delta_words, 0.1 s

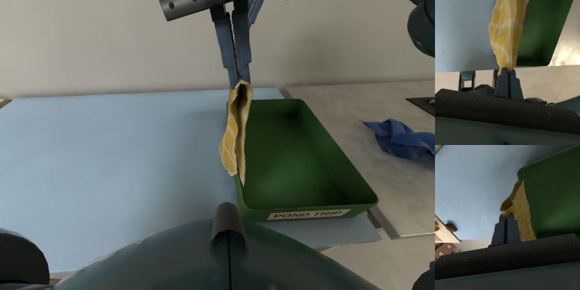R 58 85 436, -36 93 -4, 93 35 -8, 3. L 27 86 198, 24 97 1, 97 -24 -9, 2. Base. Head 3 47. Camera 1178, 0 73 68, 100 0 0

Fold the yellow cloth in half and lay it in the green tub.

R right 12 down 5 away 3 tipaway 2 ccw 6 tipright 2 open 3 L right 38 down 5 away 1 tipnear 1 ccw 6 tipright 3 close 2 B500500500
